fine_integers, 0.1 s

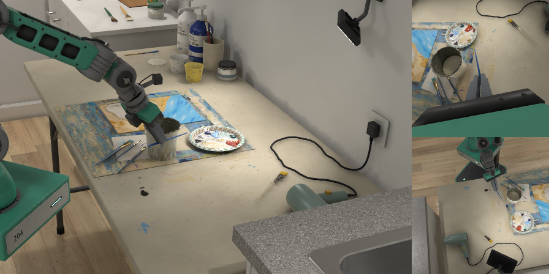R 341 399 131, 24 46 -85, 89 -45 0, 6. Camera 1043 -1146 994, -31 84 -45, 93 36 4
34087,39931,13141,-23640,-14633,-6673,554

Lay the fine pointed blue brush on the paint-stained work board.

29468,43355,14413,-24381,-13692,-6739,650
